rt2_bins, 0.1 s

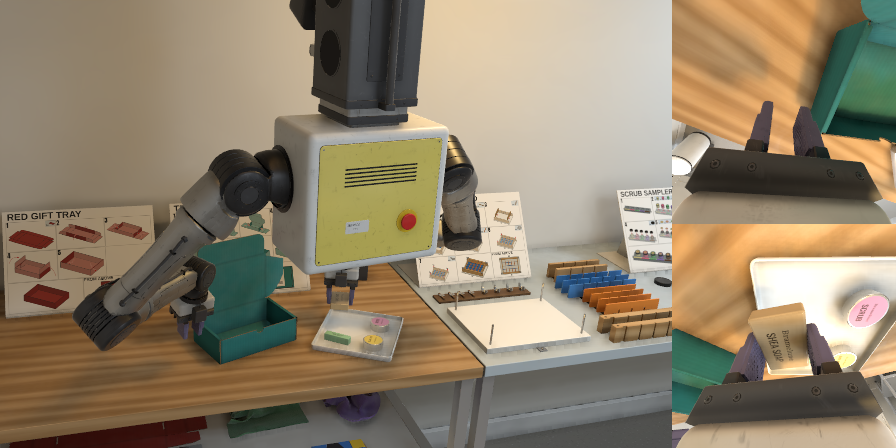R 427 -203 85, 0 0 -100, -49 -87 0, 51. L 363 252 108, 20 5 -98, 20 -98 -1, 28. Base. Camera -1192 662 985, 83 -43 -34, -44 -90 5

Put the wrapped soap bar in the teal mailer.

0 137 146 132 128 128 147 142 128 128 128 128 128 128 179 128 128 128
